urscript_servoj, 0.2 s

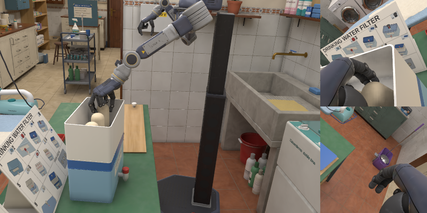R joints 82 59 -48 118 76 -101 -3, 387 -335 475, 0 0 -100, 94 33 0, 53, tips 15 13 124, 24 81 126, 7 81 125, -10 40 66, -21 39 59. L joints 99 97 -126 83 85 -19 25, 357 623 285, 1 0 -100, -85 -53 -1, 43, tips 15 -17 124, 24 -75 125, 6 -75 125, -10 -42 56, -22 -42 51. Torso joints 820. Base. Camera -23 1652 740, 13 -92 -37, -98 -16 6
servoj([1.4374, 1.0325, -0.8435, 2.0552, 1.3206, -1.7604, -0.0436]) # right
rq_move(114) # right
set_thumb([0.015, 0.013, 0.124]) # right
set_index([0.024, 0.081, 0.126]) # right
set_middle([0.007, 0.081, 0.125]) # right
set_ring([-0.010, 0.040, 0.066]) # right
set_little([-0.021, 0.039, 0.059]) # right
servoj([1.7312, 1.6855, -2.2026, 1.4503, 1.4849, -0.3349, 0.4315]) # left
rq_move(140) # left
set_thumb([0.015, -0.017, 0.124]) # left
set_index([0.024, -0.075, 0.125]) # left
set_middle([0.006, -0.075, 0.125]) # left
set_ring([-0.010, -0.042, 0.056]) # left
set_little([-0.022, -0.042, 0.051]) # left
set_torso([0.820])
set_base([0.000, 0.000, 0.0000])

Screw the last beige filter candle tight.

rq_move(115) # right
set_index([0.025, 0.081, 0.126]) # right
set_little([-0.021, 0.040, 0.059]) # right
servoj([1.7215, 1.6958, -2.2136, 1.4648, 1.3831, -0.3430, 0.5819]) # left
rq_move(134) # left
set_thumb([0.015, -0.016, 0.124]) # left
set_index([0.024, -0.077, 0.125]) # left
set_middle([0.006, -0.077, 0.125]) # left
set_base([0.000, 0.000, -0.0001])
